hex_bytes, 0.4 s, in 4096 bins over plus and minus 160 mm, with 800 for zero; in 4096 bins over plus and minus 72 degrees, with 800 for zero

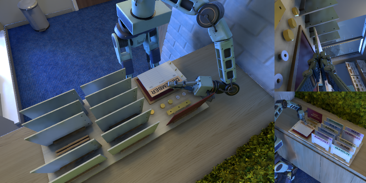R 190 613 383, -100 6 7, -6 -100 1, 3. Base. Camera 687, 2 87 49, 100 -3 0

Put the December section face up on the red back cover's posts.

7FB79B8048548027FFDDF800800800
